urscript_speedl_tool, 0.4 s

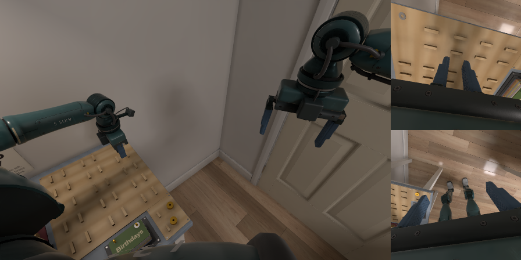R 219 293 299, 0 100 0, 94 0 -35, 110. L -277 521 439, 0 100 -1, 66 -1 -75, 25. Base. Head 20 43. Camera 628, 0 68 73, 100 0 0

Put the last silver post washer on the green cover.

speedl(in_tool([0.000, 0.000, 0.000, 0.00, 0.00, 0.00]), a=5) # right
rq_move(0) # right
speedl(in_tool([0.069, -0.217, -0.004, 0.00, 0.00, 0.00]), a=5) # left
rq_move(197) # left
set_base([0.000, 0.000, 0.000])
set_head([0.00, 0.00])
